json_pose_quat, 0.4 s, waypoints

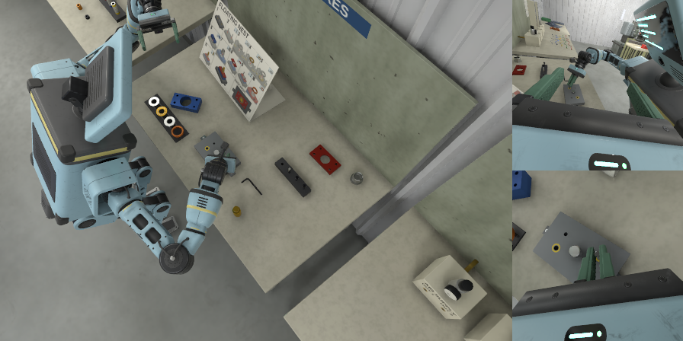R 474 -290 58, 42 50 -76, 77 -64 0, 8. L 464 89 355, -28 -96 -7, -96 28 3, 110. Base. Camera 314 -874 1390, 16 33 -93, 85 -53 -4
{"right": {"position": [0.474, -0.290, 0.058], "rotation": [0.148, -0.848, -0.398, -0.317], "gripper": 0.008}, "left": {"position": [0.464, 0.089, 0.355], "rotation": [0.551, 0.446, -0.580, 0.402], "gripper": 0.110}, "base": [0.000, 0.000, 0.000]}

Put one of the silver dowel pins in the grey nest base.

{"right": {"position": [0.474, -0.290, 0.053], "rotation": [0.149, -0.850, -0.398, -0.312], "gripper": 0.019}, "left": {"position": [0.465, 0.088, 0.355]}}
